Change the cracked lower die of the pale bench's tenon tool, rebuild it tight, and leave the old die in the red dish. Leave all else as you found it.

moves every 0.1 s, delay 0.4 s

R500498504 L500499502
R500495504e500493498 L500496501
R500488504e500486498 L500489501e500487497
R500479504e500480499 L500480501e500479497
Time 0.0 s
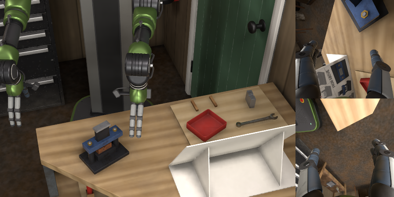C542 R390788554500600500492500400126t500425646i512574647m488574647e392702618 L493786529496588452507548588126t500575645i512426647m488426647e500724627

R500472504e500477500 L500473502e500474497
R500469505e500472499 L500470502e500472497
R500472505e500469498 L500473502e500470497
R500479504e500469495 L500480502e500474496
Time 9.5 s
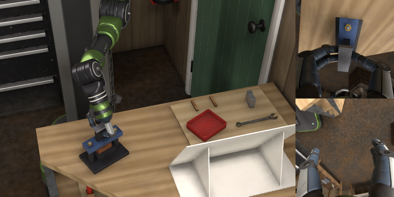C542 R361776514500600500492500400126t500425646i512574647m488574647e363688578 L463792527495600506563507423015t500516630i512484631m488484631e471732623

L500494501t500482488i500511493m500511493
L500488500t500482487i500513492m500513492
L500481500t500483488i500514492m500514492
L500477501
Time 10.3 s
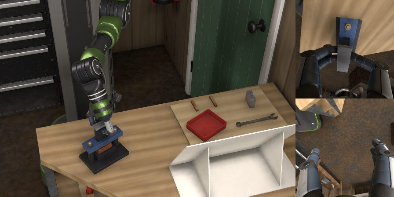C542 R361776514500600500492500400126t500425646i512574647m488574647e363688578 L463788527495600506563507423009t500513628i512487630m488486630e471732623

L501487501
L500492501
hold
hold
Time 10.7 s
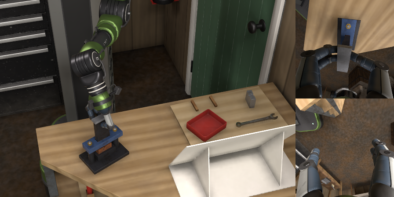C542 R361776514500600500492500400126t500425646i512574647m488574647e363688578 L463781527495600505563507422009t500513628i512487630m488487630e471732623

hold
L498492505500503500500
L495489511500507500500
L488493523501514500500
L481502535501520500500
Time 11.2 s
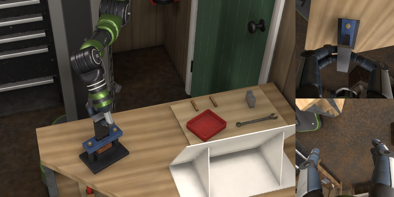C542 R361776514500600500492500400126t500425646i512574647m488574647e363688578 L463780527495600506563507423009t500513628i512487630m488487630e471731623

L477513544502525500500
L475521547502527500500
L477531543502525500500
L480539536502522501500
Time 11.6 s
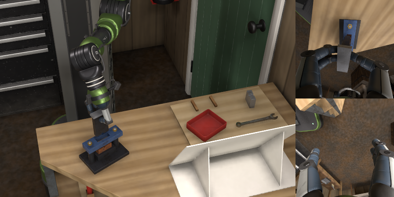C542 R361776514500600500492500400126t500425646i512574647m488574647e363688578 L460778531496600507555508417009t500513628i512487630m488487630e472733628

L486544526502516501500
L491543517501510501500
L496535510t500484490i500515491m500515491
L498524505
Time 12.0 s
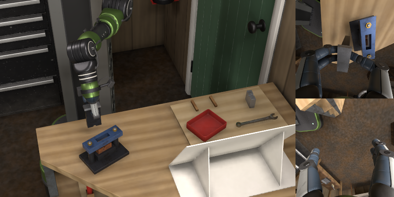C542 R361776514500600500492500400126t500425646i512574647m488574647e363688578 L452786546499600510528510404009t500513628i512487630m488487630e474735641

L500513503
L500504502
hold
L500498501500501500500
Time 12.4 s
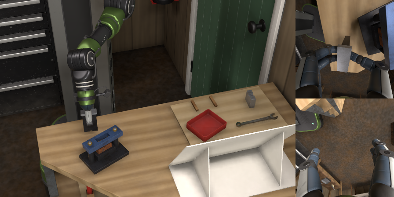C542 R361776514500600500492500400126t500425646i512574647m488574647e363688577 L449801551500599511516511402009t500513628i512487630m488487630e475736644

hold
hold
L500497501
L500499501
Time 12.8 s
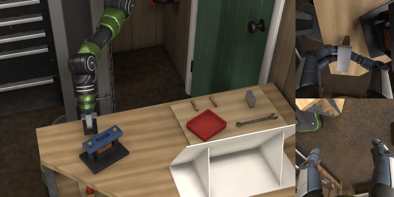C542 R361776514500600500492500400126t500425646i512574647m488574647e363688577 L449803552499599511516511402009t500514628i512487630m488487630e475736644

L500504501
L500507501
L500508501
L500505501
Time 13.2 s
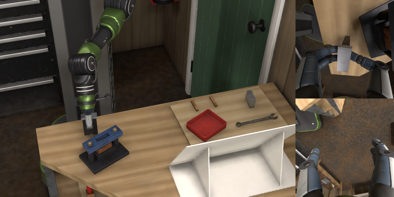C542 R361776514500600500492500400126t500425646i512574647m488574647e363688577 L449804552499599511515511402009t500514628i512487630m488487630e475736644

hold
L500501501t500492496i500508496m500508496
Lt500501500i500501500m500501500
Lt500502500i500499500m500499500
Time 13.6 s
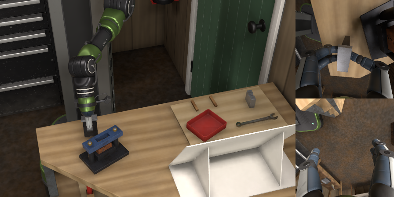C542 R361776514500600500492500400126t500425646i512574647m488574647e363688577 L449807552499599512515511402009t500514628i512487630m488487630e475736644

Lt500502500i500497500m500497500
Lt500503500i500496500m500496500
Lt500508500i500492500m500492500
Lt500510501i500490500m500490500
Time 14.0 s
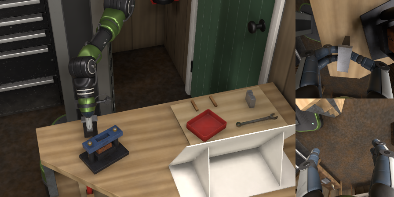C542 R361776515500600500492500400126t500425646i512574647m488574647e363688577 L449807552499599511515511402013t500516629i512486631m488486631e475736644

hold
Lm500496500
L500495502
L500488501
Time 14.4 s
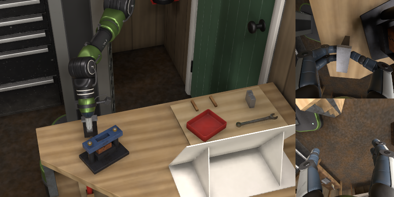C542 R361776514500600500492500400126t500425646i512574647m488574647e363688577 L449807551499599511515511402027t500523629i512478631m488478631e475736644

L500477501
L500467501
L507461497499500500500
L519462488497500500500
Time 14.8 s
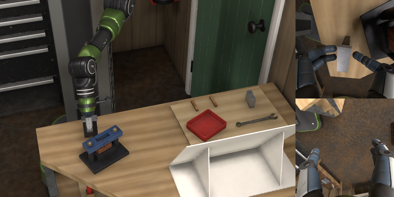C542 R361776514500600500492500400126t500425646i512574647m488574647e363688577 L449806552499599511515511402035t500527630i512474631m488474631e475736644

L533470478496500500500t500495500i500505500m500505500
L544480471494500500500
L547490468494499500500t500495500i500505500m500505500
L546497469494499499500t500495500i500505500m500505500
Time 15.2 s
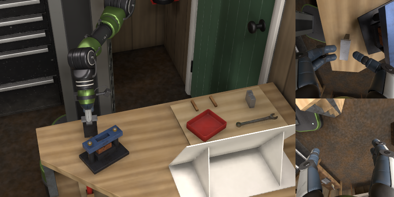C542 R361776514500600500492500400126t500425646i512574647m488574647e363688577 L451794550499600510515510402035t500527630i512474631m488474631e475736645

L538502475495500499500t500498499i500502499m500501499
L527507483496500499500t500493497i500505498m500505498
L516507491t500498499i500502499m500502499
Lt500495498i500504499m500504499
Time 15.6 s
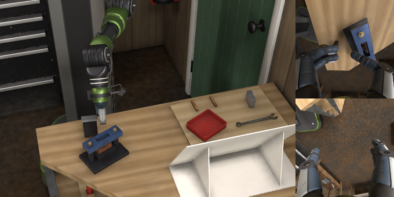C542 R361776514500600500492500400126t500425646i512574647m488574647e363688577 L466790540499600504516504401023t500521630i512479631m488480631e476735641

Lt500500501i500500501m500500501
Lt500502502i500500501
hold
hold
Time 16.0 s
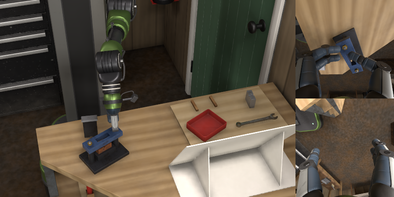C542 R361776514500600500492500400126t500425646i512574647m488574647e363688577 L473792535500600500516500401015t500516628i512483629m488483629e476735639

L500505501t500500501i500501500m500501500
L500510501t500499500
L500513501
L499511500t500495499i500504500m500504500
L499508501t500495500
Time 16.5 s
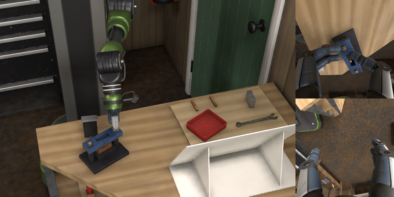C542 R361776514500600500492500400126t500425646i512574647m488574647e363688577 L473792535500600500516500401017t500518630i512483630m488483630e476735639

Lt500495500i500505500m500505500
L500501501t500495500i500505500m500505500
Lt500495500i500505500m500505500
L500501501t500495500i500505500m500505500
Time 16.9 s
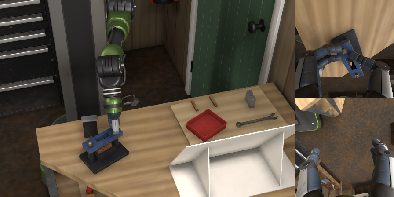C542 R361776514500600500492500400126t500425646i512574647m488574647e363688577 L473796535500600500516500401010t500514629i512486630m488486630e476735638

L500502501t500501500i500505500m500505500
Lt500499500i500501500m500501500
L500503501500496500500t500496497i500503498m500502498
L500503501500479500500
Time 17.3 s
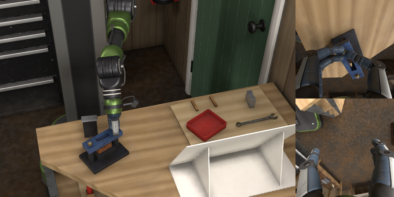C542 R361776514500600500492500400126t500425646i512574647m488574647e363688577 L473797535500600500516500401001t500509630i512490631m488491631e476735639

L501502501500460500500
L501502502500446500500
L501502502500439500500
L500502502500436500500t500496499i500504498m500504498
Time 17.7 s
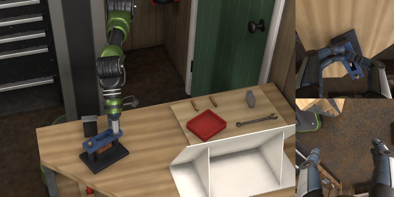C542 R361776515500600500492500400126t500425646i512574647m488574647e363688577 L473797535500600500522500403000t500508628i512491631m488491630e476735638

L500502502500435499500
L500502502500435499500
L500502502500435499500t500495498m500505498
L500502502501435499500t500494497i500505497m500505497
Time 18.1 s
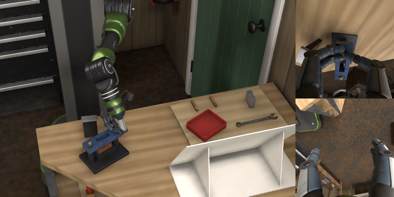C542 R361776514500600500492500400126t500425646i512574647m488574647e363688577 L473797535499600500577501436000t500508628i512491631m488491630e474734631

L499502502501437500500t500495498m500505498
L499501502501454499500t500498499i500502499m500502499
L499499501501474499500t500501500i500499500m500499500
L500499501t500502500i500498500m500498500
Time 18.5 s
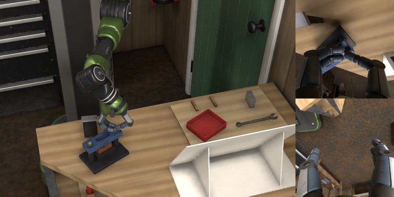C542 R361776515500600500492500400126t500425646i512574647m488574647e363688577 L474797535499600499600501507000t500507628i512491631m488491630e471730619

Lt500504500i500496500m500496500
Lt500505500i500495500m500495500
Lt500507501i500494500m500494500
Lt500505502i500496500
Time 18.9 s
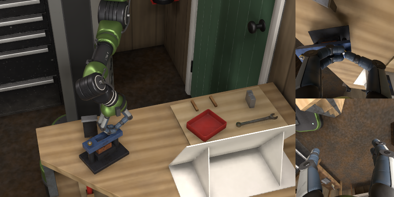C542 R361776514500600500492500400126t500425646i512574647m488574647e363688577 L473797535500600500589500545001t500509627i512491631m488491630e471728612

hold
L500499501500511501500t500502501
L500499500500532501500
L500500501500552500500
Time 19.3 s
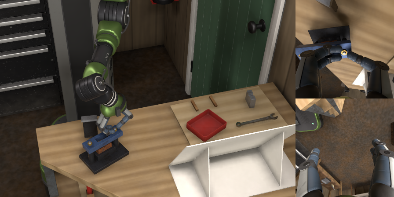C542 R361776514500600500492500400126t500425646i512574647m488574647e363688578 L473797535500600500589500546013t500515628i512485631m488485630e471728612

L500499501499564499500
L500499501499569499500t500495500i500505500m500505500
L500499501499570499500
L501499500499560499500t500495500i500505500m500505500
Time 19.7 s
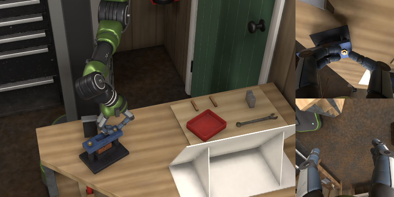C542 R361776514500600500492500400126t500425646i512574647m488574647e363688578 L473797535499600500598501518016t500517629i512484631m488484630e471729617

L501499500499538500500t500495500i500505500m500505500
L501500500499518500500t500495500i500505500m500505500
L500501501t500497500i500505500m500505500
L500502501499501500500t500499500i500501500m500502500
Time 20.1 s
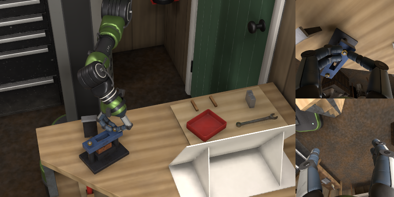C542 R361776514500600500492500400126t500425646i512574647m488574647e363688578 L473797535500600501582501443007t500513629i512489631m488488631e473734630

L500503501t500497497i500504497m500503498
L500503501500489500500t500493495i500506496m500505496
L500503501500468501500t500490494i500508495m500507496
L500502502500448501500t500493496i500507496
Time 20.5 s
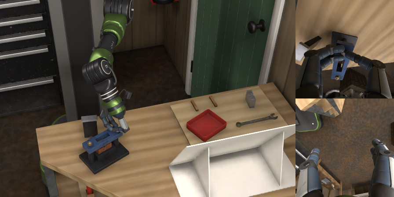C542 R361776514500600500492500400126t500425646i512574647m488574647e363688577 L473797535500600500572500431001t500509630i512491632m488492631e474734632

L500502502500435500500t500493496m500507496
L500502502500430500500t500492496i500508496
L500502502501429499500
L500501502501439499500t500496498i500504498m500504498
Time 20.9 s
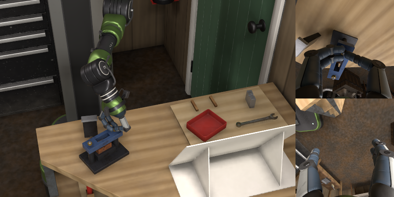C542 R361776515500600500492500400126t500425646i512574647m488574647e363688577 L474797535499600500589501454000t500508627i512492631m488492631e473733628

L500500502501460499500t500499500i500501500m500501500
L500499501501491499500t500501500i500499500m500499500
L500499501500524500500t500503500i500497500m500497500
L500499500500549500500t500504500i500495500m500495500
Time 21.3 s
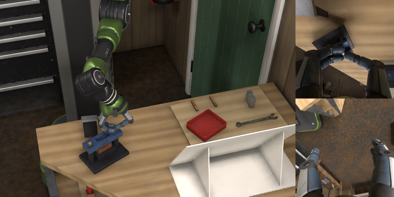C542 R361776515500600500492500400126t500425646i512574647m488574647e363688577 L474797535499600499595501530000t500508627i512492631m488492631e471729615

L500499501500563500500t500507501i500493500m500493500
L500499501500568499500t500498503i500505500m500505500
L501499501499569499500t500502502i500505500m500505500
L501499500498559499500t500502501
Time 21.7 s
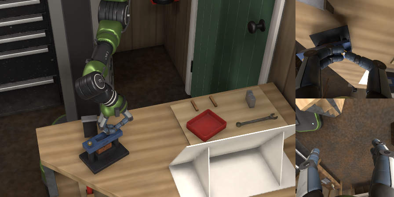C542 R361776514500600500492500400126t500425646i512574647m488574647e363688578 L473797535499600500598501518003t500510627i512489631m488489631e471730617

L501499500498538499500i500505500m500505500
L500500500t500496499i500502499m500501499
L500502500t500493497i500503497m500502498
L501503500t500493497
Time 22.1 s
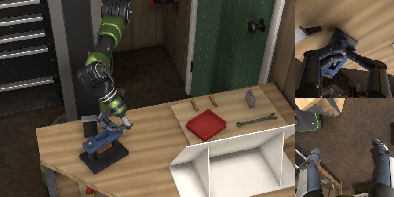C542 R361776514500600500492500400126t500425646i512574647m488574647e363688577 L473797535500600501583501444004t500513629i512492631m488492631e473734630

Lt500495498i500505497m500503498
L501502501500490501500t500497499
L500502501500468501500t500497499
L501502502500448501500t500496499m500504498
